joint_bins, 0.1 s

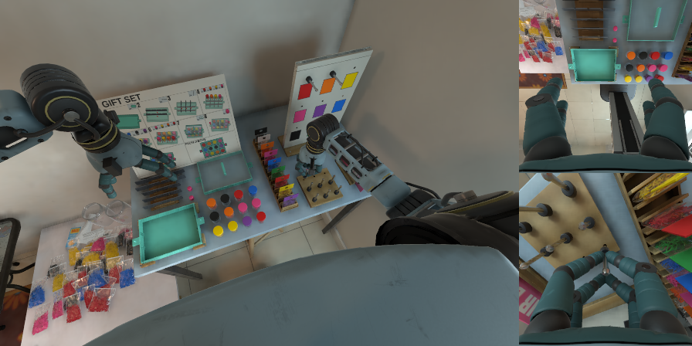R joints 9 33 -17 91 35 -90 -45, 437 -315 62, 1 1 -100, 50 87 1, 0, tips 19 -8 130, 19 7 131, -19 5 130, -19 -5 130. L joints 89 50 -88 117 -90 91 -22, 414 156 312, 0 0 -100, 0 -100 0, 112, tips 19 66 131, 19 -66 131, -19 -66 131, -19 66 131. Torso joints 781. Base. Camera 117 -22 724, 47 -16 -87, -32 -95 0

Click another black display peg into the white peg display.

118 135 143 143 137 133 128 0 128 128 128 128 128 128 128 128 128 128 128 128 128 128 128 128 128 128 128 255 128 128 128 128 128 128 128 128 128 128 128 128 128 128 128 128
